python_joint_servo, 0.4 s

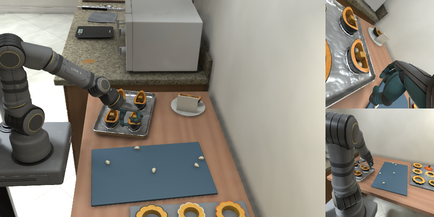R joints -54 -9 -40 138 -56 15 42, 429 66 928, 10 -18 -98, 96 28 4, 15, tips 14 20 90, 14 58 92, 6 37 62. Torso joints 502. Base. Camera 412 -975 1746, 10 81 -58, 99 -9 5
arm.servo_j([-0.945, -0.165, -0.696, 2.404, -0.972, 0.265, 0.742])
arm.gripper.move(0.015)
arm.move_thumb(0.014, 0.020, 0.090)
arm.move_index(0.014, 0.058, 0.092)
arm.move_middle(0.006, 0.037, 0.062)
torso.move(0.502)
base.move(0.000, 0.000, 0.000)

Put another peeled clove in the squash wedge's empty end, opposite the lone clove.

arm.servo_j([-1.048, -0.805, -1.158, 2.516, -0.861, 0.501, -0.045])
arm.move_middle(0.006, 0.037, 0.061)
